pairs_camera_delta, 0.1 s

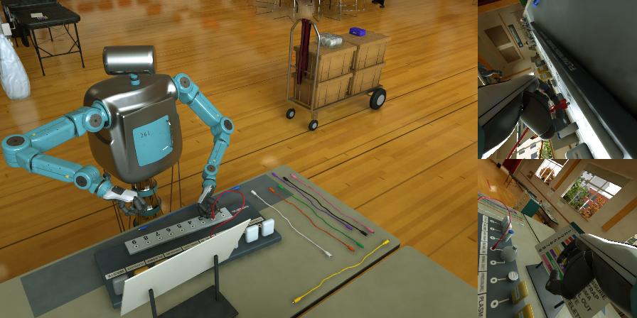R -354 200 1472, 36 84 41, 89 -17 -42, 9, tips 17 30 106, 18 64 108, 7 44 74. L -108 251 1819, 57 74 -36, 77 -33 54, 1, tips 18 -35 106, 20 -56 108, 6 -45 63. Base. Camera 1244, 0 -85 -53

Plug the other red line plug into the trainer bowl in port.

R: position x=+0 y=+0 z=+0 grip=+1 thumb thumb_x=+0 thumb_y=-1 thumb_z=+0 index index_x=+0 index_y=+0 index_z=+0 middle middle_x=+0 middle_y=+0 middle_z=+0 | L: position x=+1 y=+1 z=+4 rotation rx=+4.8 ry=-1.9 rz=+3.1 grip=-1 thumb thumb_x=+2 thumb_y=-14 thumb_z=-7 index index_x=+1 index_y=+14 index_z=-9 middle middle_x=+0 middle_y=+0 middle_z=+0 | base forward=+0 left=+0 turn_left=+0.0
